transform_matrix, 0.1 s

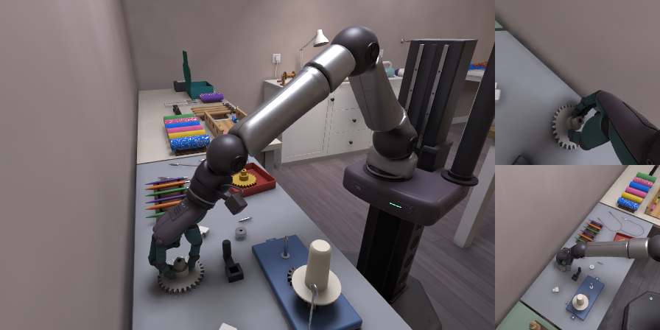R 732 -41 27, 0 0 -100, 98 -18 0, 24, tips 15 28 125, 24 66 126, 6 66 125, -10 41 66, -21 39 59. Camera 858 360 435, -53 -73 -43, -81 59 -1
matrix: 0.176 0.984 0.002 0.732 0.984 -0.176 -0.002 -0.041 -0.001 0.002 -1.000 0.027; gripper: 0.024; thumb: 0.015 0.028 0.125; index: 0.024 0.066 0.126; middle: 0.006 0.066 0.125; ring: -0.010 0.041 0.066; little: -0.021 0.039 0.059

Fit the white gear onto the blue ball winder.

matrix: 0.176 0.984 0.002 0.732 0.984 -0.176 -0.002 -0.041 -0.002 0.003 -1.000 0.029; gripper: 0.007; thumb: 0.017 0.045 0.119; index: 0.023 0.058 0.123; middle: 0.006 0.058 0.122; ring: -0.010 0.041 0.063; little: -0.021 0.039 0.056
